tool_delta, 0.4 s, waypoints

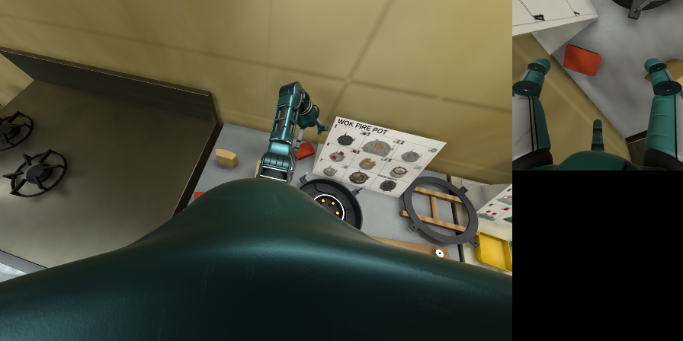R 200 668 478, 6 100 -6, -98 5 -18, 148, tips 0 -84 153, 73 42 153, -73 42 153. Base. Camera 858, 0 91 42, 100 0 0

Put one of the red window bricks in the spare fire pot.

R495500503500501500500t500500500i500500500m500500500 B529500500
